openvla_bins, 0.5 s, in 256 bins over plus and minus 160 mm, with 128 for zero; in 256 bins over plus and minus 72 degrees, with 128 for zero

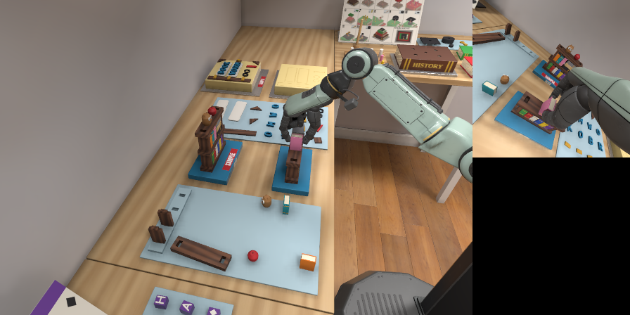R 178 -57 888, 2 75 66, -97 -14 19, 16, tips 20 33 148, 20 81 149, 8 54 76, -13 52 68. Camera 690, -3 -75 -66

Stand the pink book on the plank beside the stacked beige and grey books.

128 129 129 128 128 128 51 127 115 130 127 141 130 128 128 128 128 128 128
